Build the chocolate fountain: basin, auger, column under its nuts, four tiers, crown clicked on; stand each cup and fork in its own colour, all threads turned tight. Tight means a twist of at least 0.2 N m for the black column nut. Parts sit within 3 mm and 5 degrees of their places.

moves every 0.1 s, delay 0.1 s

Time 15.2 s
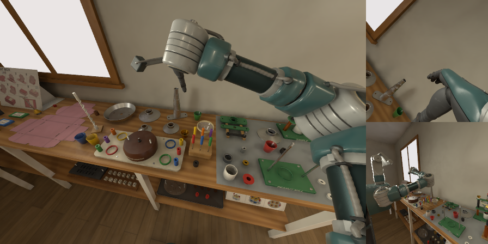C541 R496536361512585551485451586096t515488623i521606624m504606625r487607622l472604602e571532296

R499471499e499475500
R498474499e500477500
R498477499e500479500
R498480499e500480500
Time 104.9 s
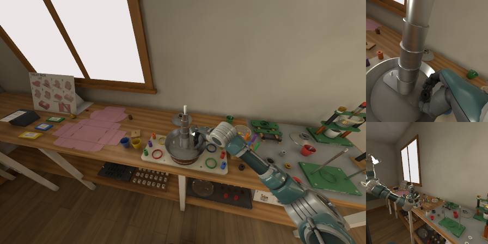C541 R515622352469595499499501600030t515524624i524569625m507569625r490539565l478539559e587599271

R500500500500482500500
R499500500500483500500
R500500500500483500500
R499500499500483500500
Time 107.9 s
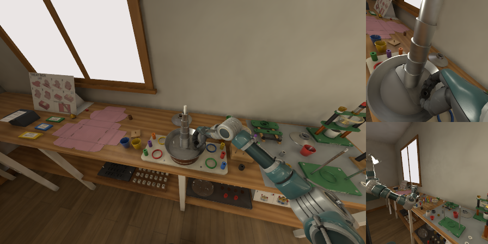C541 R515622352470595490471501596018t514530624i525563625m507564625r490540559l479540554e589596271

R498499499500520500500e497504500
R498499499500520500500t509527489m498484493r499501499l500501498
R499499499500521500500
R499500500500521500500t513527490r500501499
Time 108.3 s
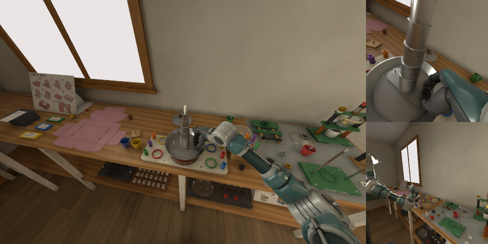C541 R514622352469595500502501600016t508532623i525561625m506565626r490541557l478541551e587599271

R498500500500521500500
R499500500500521500500t517527490r500502499
R499500500500521500500
R499500500500517499500t518527489i496488495m500483492
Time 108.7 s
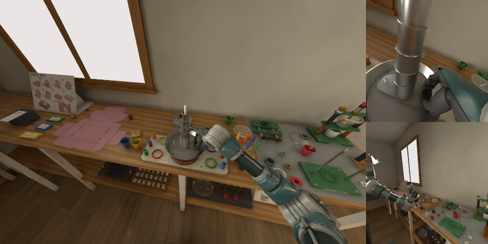C541 R514622352470595509530501595016t506532623i525560625m506565626r490543556l478542551e582603273

R499500500500510499500t519528489
hold
R500500500500501500500t521528489m498482492
hold
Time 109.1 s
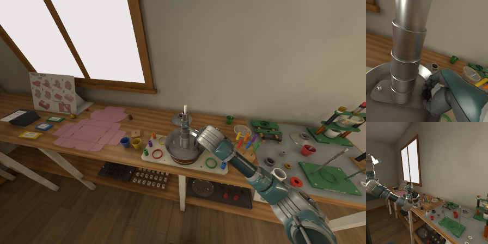C541 R514622352472595512541500591016t506532623i524560625m507566626r490543556l478542551e580603274

Rt512515497i498494498m499491497
Rt499500500i501500500m501500500
Rt499499500i500501500m501501500
Rt500499500i500502500m501502500
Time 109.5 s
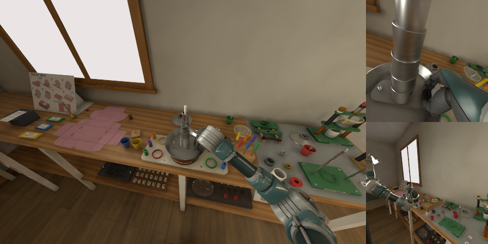C541 R514622352472595512541500591018t506530623i524561625m506566626r490543556l478542551e580603274

Rt501499500i499502500m501502500
Rt501499500i500502500m500503500
Rt505492500i500509500m500507500r500498504l500499503
Rt508491500m499505499
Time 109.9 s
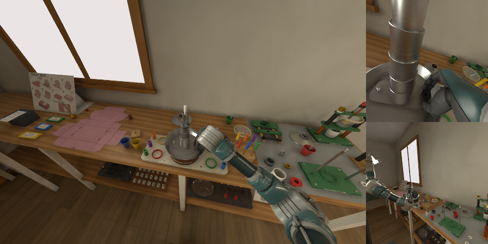C541 R514622352472595512542501591023t505528623i524564625m507568626r490543556l478542551e580603274

Rt508494501i499506500m499502500r500498507l501498506
Rt505499501m499500500r500500504l500499503
Rm500499500r500500504
Rr500500502l500500502
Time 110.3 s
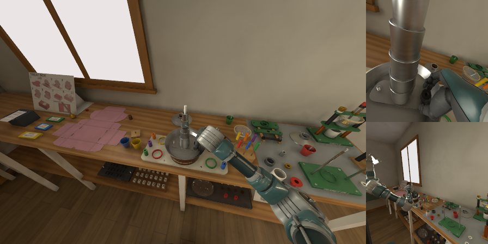C541 R514622352472595512542501591037t514520624i524572625m506573626r490541562l478540556e580603274

R499498499r500500502
Ri500501500r500500502
R499498500l501500502
Rr500499501
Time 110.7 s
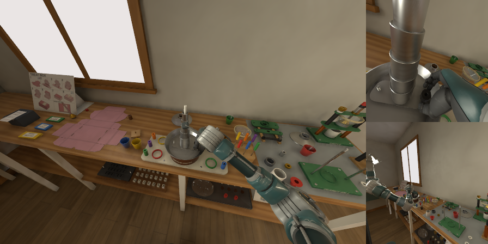C541 R514621352472595512542501591036t515521624i524572625m507572625r490541565l478540558e580603274

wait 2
Rt500496500i500504500m500504500
hold
Rl500499500
hold
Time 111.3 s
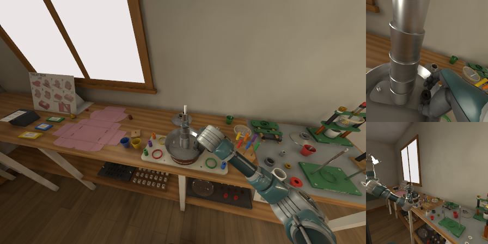C541 R514621352472595512542501591043t515518624i524576625m507576625r490540566l479539559e580603274

R499493499
R500483498
R509477495499499496500
R523480488497497489500e517480504
R536488483495496484500e524478498
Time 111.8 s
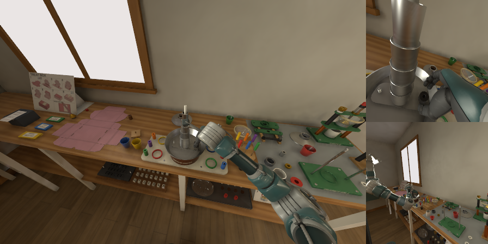C541 R516616351474596512541500591044t515517624i524576625m507576625r490540566l479539559e580601275

R541496480494495482500e526481492
R541503479493495482500e524485488
R540508479493495481500e524487485
R540511479494495481500e523488483
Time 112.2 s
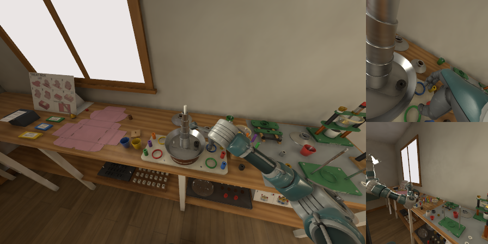C541 R533614344496600503535498594044t515517624i524576625m507576625r490540566l479539559e590593273

R540513479494495481500
R540515479494495482500
R540516480494495482500
R541518483494495482500
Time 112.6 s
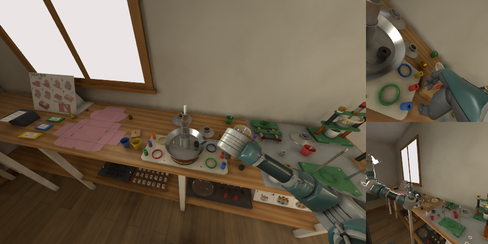C541 R551619335523597495528498596044t515517624i524576625m507576625r490540566l479539559e599589265

R542519487494495482500
R535522492495496485500
R521524497497498491500e506499490
R508520499499499496500
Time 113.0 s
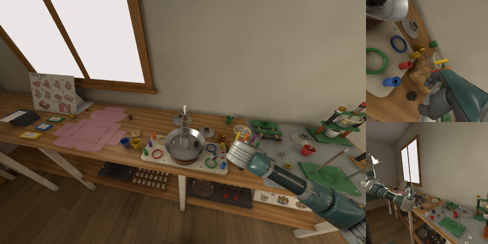C541 R569627329546588490521500598044t515517624i524576625m507576625r490540566l479539559e606587257

R501510500
hold
hold
hold
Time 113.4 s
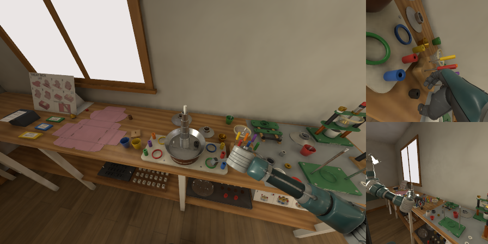C541 R571632329549587490520501598044t515517624i524576625m507576625r490540566l479539559e606587256

hold
hold
R499498500
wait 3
R498507499t500506500i500495500m500495500
